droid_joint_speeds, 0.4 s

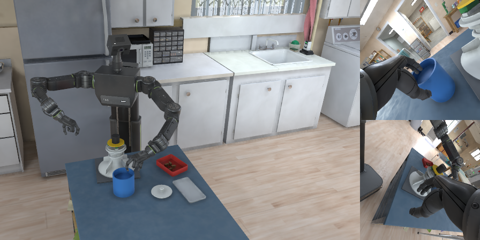R joints 97 48 -97 91 127 -70 -64, 505 -150 203, 0 0 -100, -17 98 0, 44, tips 13 11 105, 20 68 105, 6 68 105, -8 33 56, -18 33 50. L joints 73 44 -78 54 131 -48 -67, 675 251 124, 20 -28 -94, -56 76 -34, 53, tips 13 -6 104, 20 -72 105, 5 -72 105, -8 -34 55, -18 -33 50. Torso joints 764. Base. Camera 2196 638 1202, -89 -9 -45, -12 99 4

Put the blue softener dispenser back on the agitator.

[0.00, 0.00, 0.00, 0.00, 0.00, 0.00, 0.00, 0.46, 0.000, 0.000, 0.000, 0.000, 0.000, 0.000, 0.000, 0.000, 0.000, 0.000, 0.000, 0.000, 0.000, 0.000, 0.000, -0.09, -0.07, 0.01, -0.13, 0.08, 0.01, -0.16, 0.54, 0.000, -0.012, 0.000, 0.000, 0.015, 0.000, 0.000, 0.014, 0.000, 0.000, 0.000, 0.000, 0.000, 0.000, 0.000, 0.000, 0.000, 0.000, 0.000]
